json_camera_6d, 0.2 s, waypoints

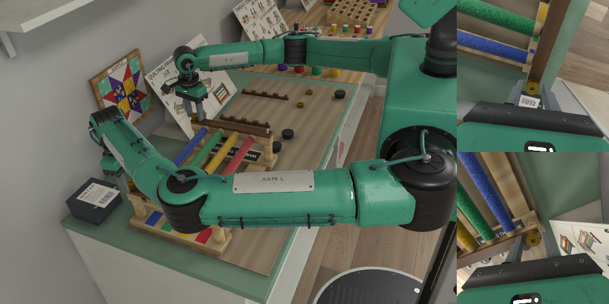R -116 -130 1328, 10 78 61, -77 -33 54, 41. L -279 88 1075, 10 78 62, -33 61 -72, 41. Base. Camera 1677, -10 -78 -61
{"right": {"position": [-0.116, -0.130, 1.328], "rotation": [-0.624, 0.529, -0.575, -0.775, -0.325, 0.542], "gripper": 0.041}, "left": {"position": [-0.279, 0.088, 1.075], "rotation": [0.937, 0.133, -0.323, -0.334, 0.611, -0.718], "gripper": 0.041}, "base": [0.000, 0.000, 0.000]}

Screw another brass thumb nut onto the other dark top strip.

{"right": {"position": [-0.117, -0.131, 1.328], "rotation": [-0.162, 0.619, -0.768, -0.982, -0.021, 0.190], "gripper": 0.041}, "left": {"position": [-0.278, 0.088, 1.076], "rotation": [0.980, -0.184, 0.073, 0.171, 0.596, -0.785], "gripper": 0.041}, "base": [0.000, 0.000, 0.000]}
